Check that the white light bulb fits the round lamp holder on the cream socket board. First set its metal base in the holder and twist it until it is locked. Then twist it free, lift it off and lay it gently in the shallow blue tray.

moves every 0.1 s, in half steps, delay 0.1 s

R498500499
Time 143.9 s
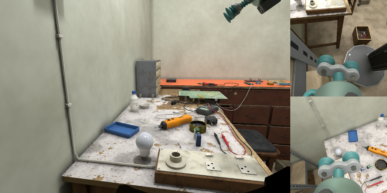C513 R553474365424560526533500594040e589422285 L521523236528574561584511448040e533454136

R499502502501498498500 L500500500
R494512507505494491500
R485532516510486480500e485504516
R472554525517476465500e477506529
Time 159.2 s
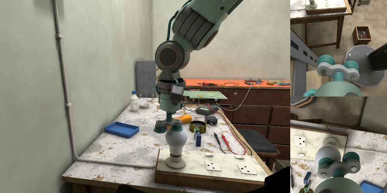C513 R514547351497600502403497476000e564438318 L521523236528574561584511448040e533454136

R496504505
hold
R498504506
R500506506
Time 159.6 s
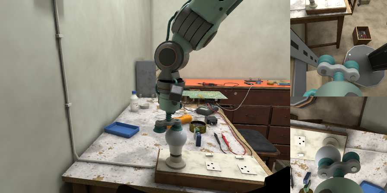C513 R514547352497600502403497476000e564439319 L521523236528574561584511448040e533454136

hold
R503504505
R503504505
R505506504
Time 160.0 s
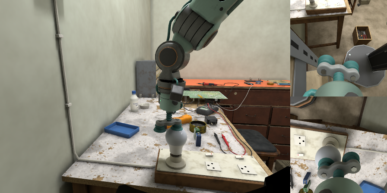C513 R514547352496600502403497476000e564439319 L521523236528574561584511448040e533454136

hold
R505504504
R506504502
R504506499
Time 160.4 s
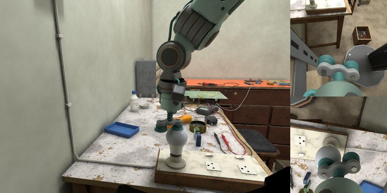C513 R515547352496600502403496476000e564438319 L521523236528574561584511448040e533454136

R504506499
R504504499
R503504497499500504500
hold
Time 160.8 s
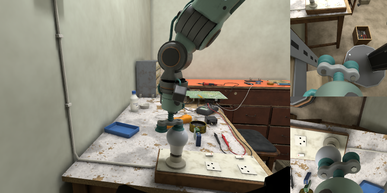C513 R515547352495600502403496476000e565438319 L521524236528574561584511447040e533454136

R501504498
R499504496
hold
R499506498
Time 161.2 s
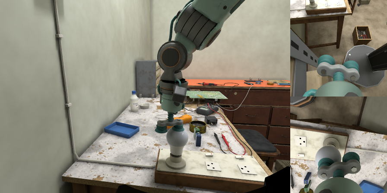C513 R515547351496600503403497476000e564438318 L521523236528574561584511447040e533454136

R497504497
R499504498
R500504500
hold
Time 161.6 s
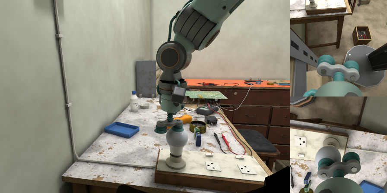C513 R515547351496600503403497476000e564438318 L521523236528574561584511447040e533454136

R500506500496498505500
R500504500
hold
R496504499
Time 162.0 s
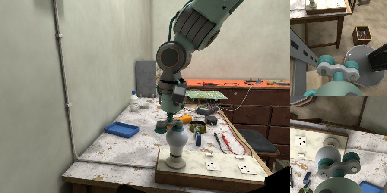C513 R515547351496600503403497475000e564438318 L521523236528574561584511448040e533454136

R494504500
hold
R494504500
hold
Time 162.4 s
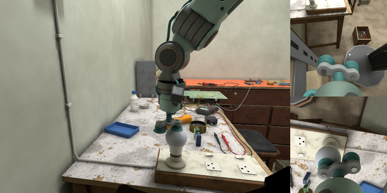C513 R514547351497600503403498475000e563439318 L521523236528574561584511447040e533454136

R496506501
R497504503
R496504505
hold
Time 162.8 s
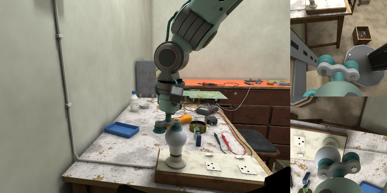C513 R514547351497600502403497475000e563439319 L521523236528574561584511448040e533454136

R496506505
R498506506
R500504508
hold
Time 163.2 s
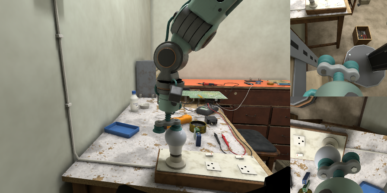C513 R514547352497600502403497475000e563439319 L521523236528574561584511448040e533454136

R500506506
R502506507
hold
R505504506
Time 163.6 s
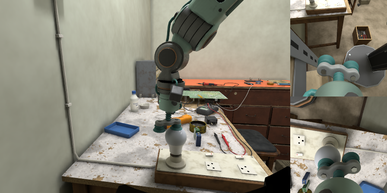C513 R514547352496600502403497475000e564439320 L521523236528574561584511448040e533454136

R505506506
R505506506
R505504504
R507506504
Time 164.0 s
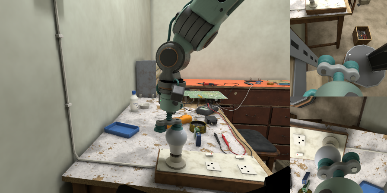C513 R514547352496600501403496475000e564439320 L521523236528574561584511448040e533454136

R507506504
R508504502
R506506502
R506506500
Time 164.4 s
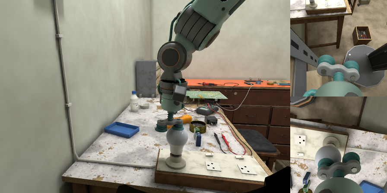C513 R515547352495600502403496475000e565438320 L521523236528574561584511447040e533454136

R504506499
R502504499
R502504499
R503506497
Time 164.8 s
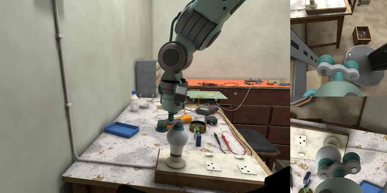C513 R515547352495600502403496475000e565438319 L521523236528574561584511447040e533454136

R503504497
R501504496
R502504494
hold
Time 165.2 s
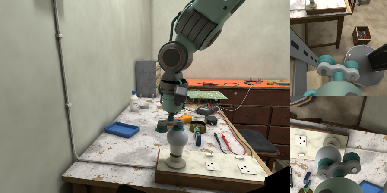C513 R515547351495600503403496475000e565438319 L521523236528574561584511447040e533454136

R499504496
R497504497
hold
R497506497
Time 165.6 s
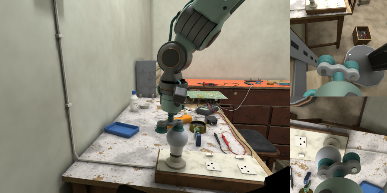C513 R515547351496600503403497475000e564438318 L521523236528574561584511447040e533454136

R501504498
R500504500496498505500
hold
hold
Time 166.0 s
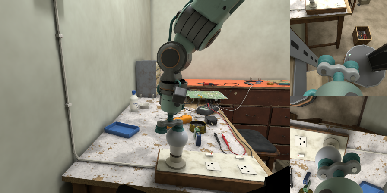C513 R515547351496600503403497475000e564438318 L521523236528574561584511448040e533454136

R500504500498498506500
R498504499
R496504499
R494504500
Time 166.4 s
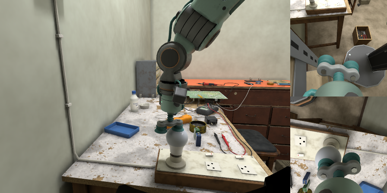C513 R515547351496600503403497474000e564438318 L521523236528574561584511448040e533454136

R494504500
R494506500
R494504500
R496504501
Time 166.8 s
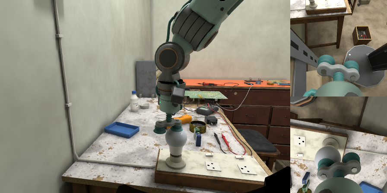C513 R514547351497600503403498474000e563439318 L521523236528574561584511447040e533454136

R497504503
R496504505
R496506505
hold
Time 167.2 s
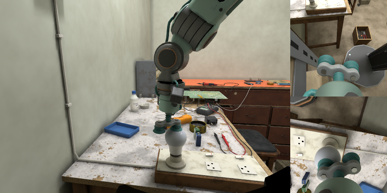C513 R514547351497600502403498474000e563439319 L521523236528574561584511448040e533454136

R496504505
R496504507
R497506510
hold
R500504506
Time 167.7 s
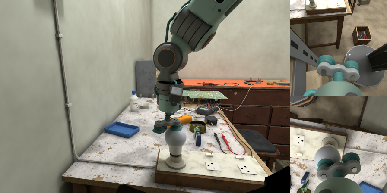C513 R514547352497600502403498474000e563439319 L521523236528574561584511448040e533454136

R501504504
R503506505
R503506505
R505504506
